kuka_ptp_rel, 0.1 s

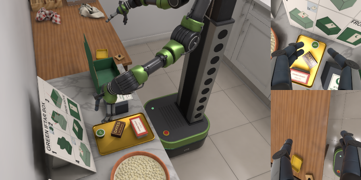R joints 65 -20 97 66 -54 70, 328 -490 925, 37 -31 -87, -93 -15 -34, 126, tips 0 -75 146, 12 74 147, -12 74 147. L joints 22 19 69 45 -74 66, 659 362 982, 42 11 -90, 25 -97 0, 63, tips 0 41 145, 12 -40 147, -12 -40 147. Torso joints 833. Base. Camera 753 1055 1837, -24 -65 -72, -94 35 0

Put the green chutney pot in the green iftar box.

R: PTP_REL {A1 0.03, A2 0.05, A3 -0.24, A4 0.14, A5 0.05, A6 -0.25}
L: PTP_REL {A1 0.01, A2 0.01, A3 -0.19, A4 0.05, A5 0.13, A6 -0.15}
L: GRIP(63.7)
SET_torso({t1 -2.3})
